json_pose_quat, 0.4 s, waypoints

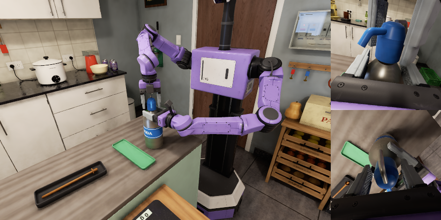R 512 -143 232, -1 0 -100, -69 72 1, 62. L 511 -152 198, -5 -100 2, -100 5 0, 66. Base. Camera 1056 402 588, -68 -58 -45, -63 77 -3
{"right": {"position": [0.512, -0.143, 0.232], "rotation": [0.002, 0.373, -0.928, -0.003], "gripper": 0.062}, "left": {"position": [0.511, -0.152, 0.198], "rotation": [0.517, 0.482, -0.509, 0.492], "gripper": 0.066}, "base": [0.000, 0.000, 0.000]}

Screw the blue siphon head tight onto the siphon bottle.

{"right": {"position": [0.513, -0.144, 0.231], "gripper": 0.014}, "left": {"position": [0.511, -0.152, 0.189], "rotation": [0.515, 0.487, -0.511, 0.487], "gripper": 0.058}}
